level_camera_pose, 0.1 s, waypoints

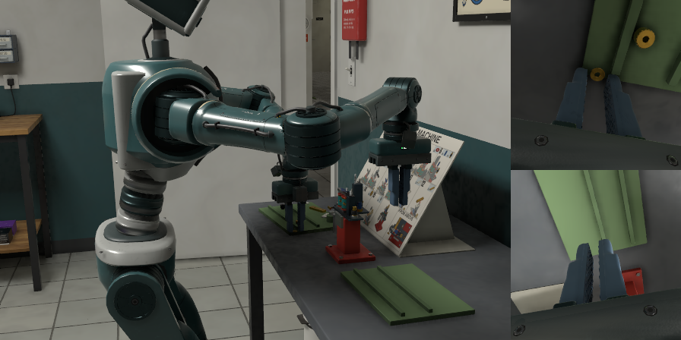R 275 339 1227, 0 100 -2, -98 -1 -20, 8. L 90 504 1583, 0 100 0, 95 0 30, 19. Base. Camera 1379, -1 22 98, 100 3 0
R569585557500600498402499480008 L523626646500600500595500530019 B500500500

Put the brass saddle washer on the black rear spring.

R569585557500600498402499480009 L522627645500600500595500530019
